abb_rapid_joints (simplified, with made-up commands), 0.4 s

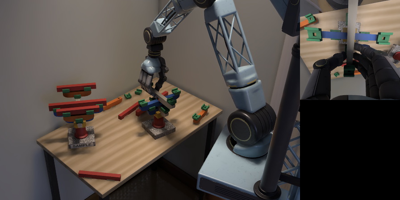R joints 22 26 -6 111 8 46 -94, 587 -259 212, -3 7 -100, 50 87 5, 13, tips 0 -20 176, 30 17 178, 0 17 178, -30 17 178. Torso joints 469. Camera -102 1186 1226, 36 -74 -56, -89 -45 1
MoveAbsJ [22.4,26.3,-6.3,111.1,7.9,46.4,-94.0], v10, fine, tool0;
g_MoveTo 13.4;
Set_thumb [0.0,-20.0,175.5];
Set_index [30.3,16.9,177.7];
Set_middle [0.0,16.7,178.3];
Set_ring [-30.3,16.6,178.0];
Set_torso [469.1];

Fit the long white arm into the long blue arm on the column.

MoveAbsJ [22.6,27.1,-6.2,111.5,8.0,45.3,-94.2], v30, fine, tool0;
g_MoveTo 0.6;
Set_thumb [0.0,1.0,166.5];
Set_index [30.3,4.9,173.7];
Set_middle [0.0,4.7,173.4];
Set_ring [-30.3,4.9,174.2];
